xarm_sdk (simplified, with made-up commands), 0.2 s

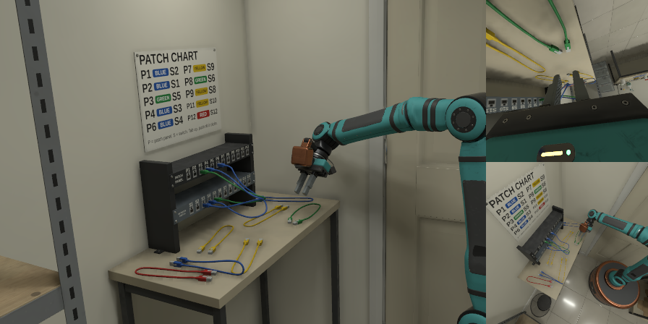R 670 -13 106, 9 69 -72, -99 13 0, 23. Camera -175 1374 599, 60 -76 -23, -79 -61 -6
arm.set_servo_cartesian([669.7, -12.6, 105.7, 179.9, 43.9, -97.3])
arm.set_gripper_position(176)

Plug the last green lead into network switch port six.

arm.set_servo_cartesian([659.4, 4.3, 67.2, 179.8, 46.4, -98.9])
